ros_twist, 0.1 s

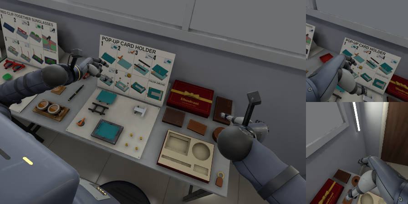R 500 -326 324, 68 26 -68, 26 -96 -11, 96, tips 15 -12 123, 21 106 124, 4 106 125, -13 107 122, -28 104 102. L 512 215 277, 50 -56 -66, -74 -67 1, 53, tips 15 1 124, 15 -89 123, 6 -44 74, -10 -41 66, -21 -39 60. Base. Camera 134 -165 785, 53 22 -82, 44 -90 4

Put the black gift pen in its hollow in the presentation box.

right_twist: {linear: {x: 0.000, y: 0.000, z: 0.000}, angular: {x: 0.00, y: 0.00, z: 0.00}}
right_gripper: {position: 0.096}
right_thumb: {thumb_x: 0.000, thumb_y: 0.000, thumb_z: 0.000}
right_index: {index_x: 0.000, index_y: 0.000, index_z: 0.000}
right_middle: {middle_x: 0.000, middle_y: 0.000, middle_z: 0.000}
right_ring: {ring_x: 0.000, ring_y: 0.000, ring_z: 0.000}
right_little: {little_x: 0.000, little_y: 0.000, little_z: 0.000}
left_twist: {linear: {x: -0.004, y: 0.072, z: -0.059}, angular: {x: 0.28, y: -0.04, z: -0.62}}
left_gripper: {position: 0.039}
left_thumb: {thumb_x: 0.001, thumb_y: -0.044, thumb_z: -0.048}
left_index: {index_x: 0.010, index_y: 0.051, index_z: -0.046}
left_middle: {middle_x: 0.000, middle_y: 0.000, middle_z: 0.000}
left_ring: {ring_x: 0.000, ring_y: 0.000, ring_z: 0.000}
left_little: {little_x: 0.000, little_y: 0.000, little_z: 0.000}
cmd_vel: {linear: {x: 0.000, y: 0.000}, angular: {z: 0.00}}
